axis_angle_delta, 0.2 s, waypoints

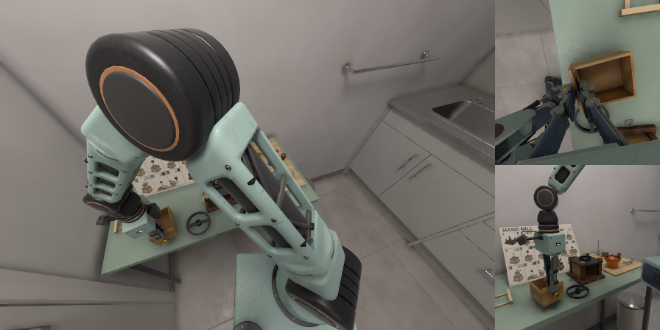R 185 445 87, 0 1 -100, 88 48 1, 10. Base. Camera -3 136 690, 64 0 -77, 0 -100 0

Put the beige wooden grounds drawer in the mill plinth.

position: -1.9 -4.1 1.7; rotation: -0.96 0.26 0.00 0.1; gripper: 0.0
base: 0.0 0.0 0.0
